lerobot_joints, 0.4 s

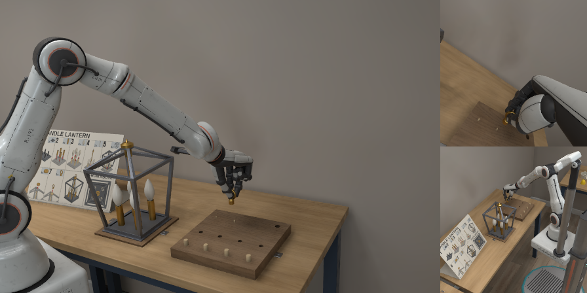R joints 18 24 109 74 24 -105, 712 -109 109, 17 3 -98, 97 16 17, 0, tips 21 58 176, 33 73 178, 9 73 177, -15 60 80, -31 59 72. Torso joints 576. Base. Camera -231 -965 680, 69 65 -31, 67 -74 -6
{"j1.pos": 18.4, "j2.pos": 23.6, "j3.pos": 109.0, "j4.pos": 73.8, "j5.pos": 23.6, "j6.pos": -104.9, "grip.pos": 0, "thumb_x.pos": 21.0, "thumb_y.pos": 57.7, "thumb_z.pos": 175.7, "index_x.pos": 33.3, "index_y.pos": 73.3, "index_z.pos": 178.1, "middle_x.pos": 8.6, "middle_y.pos": 73.3, "middle_z.pos": 177.4, "ring_x.pos": -14.6, "ring_y.pos": 59.9, "ring_z.pos": 79.6, "little_x.pos": -31.2, "little_y.pos": 59.4, "little_z.pos": 72.1, "t1.pos": 575.8, "forward.pos": 0.0, "left.pos": 0.0, "turn_left.pos": 0.0}

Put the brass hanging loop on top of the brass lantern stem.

{"j1.pos": 13.0, "j2.pos": 12.3, "j3.pos": 114.1, "j4.pos": 53.3, "j5.pos": 15.3, "j6.pos": -70.6, "grip.pos": 0, "thumb_x.pos": 23.2, "thumb_y.pos": 72.5, "thumb_z.pos": 170.4, "index_x.pos": 30.9, "index_y.pos": 63.6, "index_z.pos": 174.3, "middle_x.pos": 7.9, "middle_y.pos": 65.4, "middle_z.pos": 173.3, "ring_x.pos": -14.4, "ring_y.pos": 59.7, "ring_z.pos": 79.6, "little_x.pos": -30.5, "little_y.pos": 59.1, "little_z.pos": 72.7, "t1.pos": 575.7, "forward.pos": 0.2, "left.pos": 0.1, "turn_left.pos": 0.0}
